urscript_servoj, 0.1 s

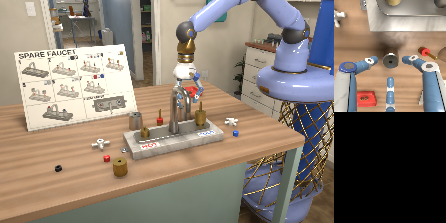R joints -9 51 -7 72 7 57 31, 635 48 925, 0 0 -100, 86 -51 0, 62, tips 0 -39 146, 34 19 146, -34 20 147. Torso joints 580. Base. Camera 1046 881 1290, -34 -84 -41, -93 38 -1
servoj([-0.1589, 0.8980, -0.1302, 1.2551, 0.1207, 0.9917, 0.5489])
rq_move(144)
set_thumb([0.000, -0.039, 0.146])
set_index([0.034, 0.019, 0.146])
set_middle([-0.034, 0.020, 0.147])
set_torso([0.580])
set_base([0.000, 0.000, 0.0000])

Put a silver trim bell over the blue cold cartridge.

servoj([-0.1601, 0.9110, -0.1292, 1.2550, 0.1219, 0.9788, 0.5502])
rq_move(143)
set_middle([-0.034, 0.020, 0.146])
